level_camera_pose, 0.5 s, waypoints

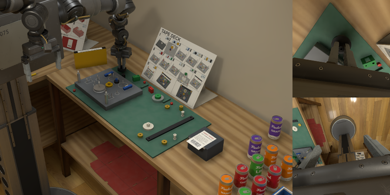R -361 801 1312, 0 100 0, -72 0 -70, 110. L -143 1282 2158, 1 100 1, 94 0 -34, 14. Base. Camera 1335, 0 57 82, 100 0 0
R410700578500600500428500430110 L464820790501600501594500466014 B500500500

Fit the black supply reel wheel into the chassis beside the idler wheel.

L467805753500600500600500493000
